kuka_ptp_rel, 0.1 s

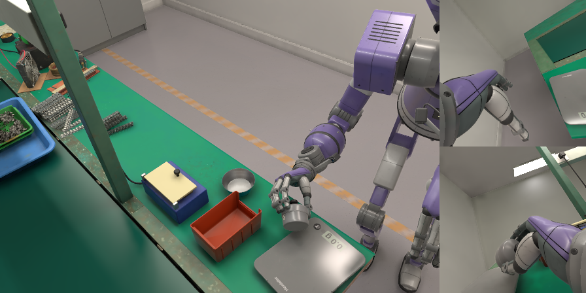R joints 13 15 10 123 -37 1 105, 507 -246 80, 86 48 -20, 48 -60 63, 58, tips 15 10 124, 21 81 126, 4 84 125, -13 78 122. L joints 133 24 -73 100 -115 99 -110, 564 18 247, 0 0 -100, -100 0 0, 96, tips 15 12 123, 21 -106 124, 4 -106 125, -13 -107 122. Torso joints 288. Camera 1052 -37 832, -59 -45 -67, -53 84 -10

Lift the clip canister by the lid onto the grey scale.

R: PTP_REL {A1 0.64, A2 1.05, A3 -1.56, A4 0.00, A5 -0.01, A6 -2.18, A7 -0.20}
R: GRIP(43.1)
